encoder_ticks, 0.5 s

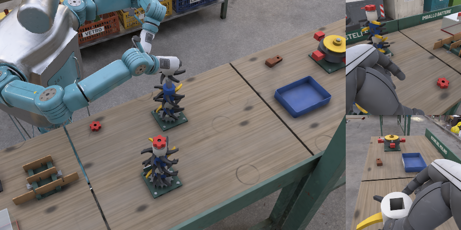R joints 120 18 -89 70 -68 51 -137, 609 61 317, -24 58 -78, 93 38 0, 27, tips 15 17 124, 15 73 125, 6 45 63. L joints 89 57 -61 112 122 -68 13, 419 122 225, -49 -38 -78, -61 80 0, 38, tips 15 -10 124, 15 -83 125, 6 -43 74. Torso joints 207. Base. Camera 1002 -874 1274, -24 59 -77, 93 37 0
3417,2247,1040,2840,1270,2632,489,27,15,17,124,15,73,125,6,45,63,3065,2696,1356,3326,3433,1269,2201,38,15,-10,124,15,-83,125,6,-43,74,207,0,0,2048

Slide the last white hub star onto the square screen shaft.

3391,2251,1020,2882,1235,2585,521,12,18,38,120,17,55,120,6,45,63,3065,2697,1356,3326,3433,1270,2201,39,15,-10,124,15,-83,125,6,-43,73,207,0,0,2048
